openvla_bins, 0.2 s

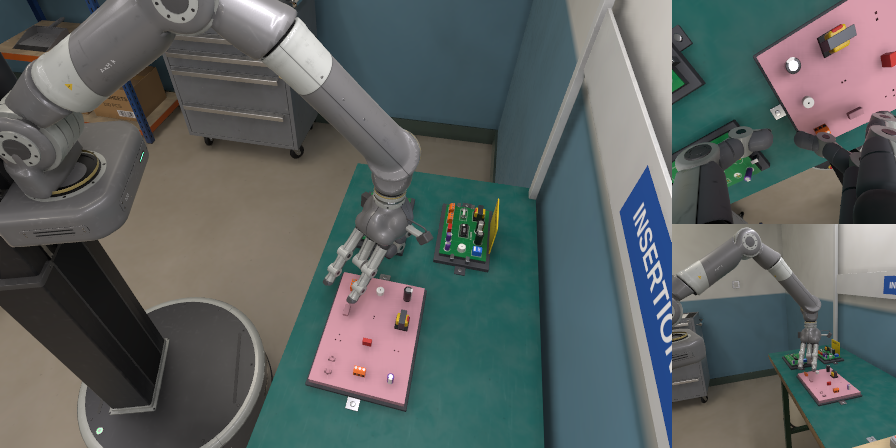R 98 80 944, -1 72 70, -74 47 -49, 25, tips 0 -25 157, 30 116 164, 0 23 160, -30 124 157. Camera 811, -4 -69 -73

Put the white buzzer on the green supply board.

125 146 115 131 166 165 41 128 128 128 128 128 128 128 128 128 128 128 128
